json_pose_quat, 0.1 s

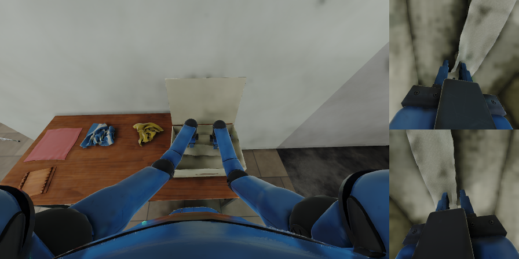R 564 -168 52, 0 0 -100, 100 0 0, 29. L 581 -2 54, 0 0 -100, -100 1 0, 29. Base. Camera 104 -3 874, 60 -2 -80, -4 -100 0
{"right": {"position": [0.564, -0.168, 0.052], "rotation": [0.002, -0.709, -0.705, 0.001], "gripper": 0.029}, "left": {"position": [0.581, -0.002, 0.054], "rotation": [0.002, -0.704, 0.710, 0.001], "gripper": 0.029}, "base": [0.000, 0.000, 0.000]}

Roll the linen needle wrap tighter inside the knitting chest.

{"left": {"position": [0.581, -0.002, 0.052], "rotation": [0.002, -0.703, 0.711, 0.000]}}
